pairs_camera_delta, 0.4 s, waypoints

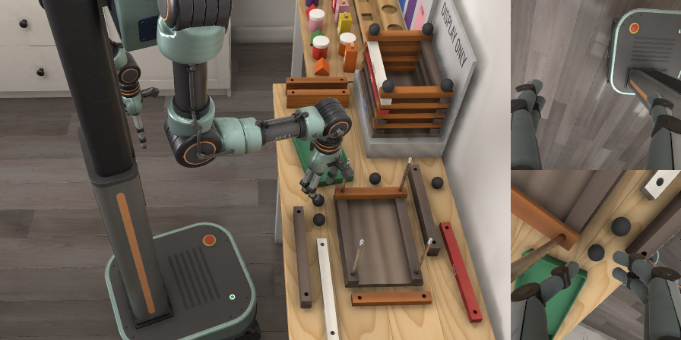R 163 39 1488, -1 64 77, -74 51 -44, 42, tips 0 -30 145, 12 29 147, -12 29 146. L -361 -133 1845, -1 64 77, 36 72 -59, 126, tips 0 75 145, 12 -74 147, -12 -74 147. Base. Camera 2044, 1 -64 -77

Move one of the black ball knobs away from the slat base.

R: position x=-1 y=+33 z=+42 rotation rx=+0.2 ry=+2.2 rz=+2.0 grip=-1 thumb thumb_x=+0 thumb_y=-1 thumb_z=+0 index index_x=+0 index_y=+0 index_z=+0 middle middle_x=+0 middle_y=+0 middle_z=+0 | L: position x=+0 y=+0 z=+0 | base forward=+0 left=+0 turn_left=+0.0
